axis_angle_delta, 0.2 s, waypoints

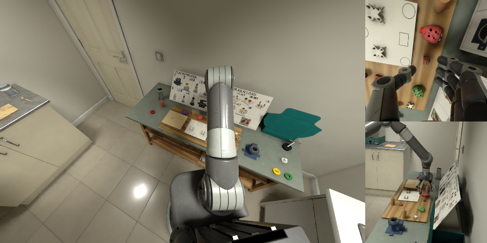R 648 -207 96, 0 0 -100, 89 -46 0, 48, tips 0 -37 176, 30 35 178, 0 35 178, -30 35 178. Base. Camera 14 144 906, 60 -10 -80, -17 -99 0

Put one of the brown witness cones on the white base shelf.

position: 0.0 0.1 -2.3; rotation: 0.00 0.01 -1.00 1.0; gripper: 3.7; thumb: 0.0 0.6 0.0; index: 0.0 -0.5 0.0; middle: 0.0 -0.5 0.0; ring: 0.0 -0.5 0.0
base: 0.0 0.0 0.0
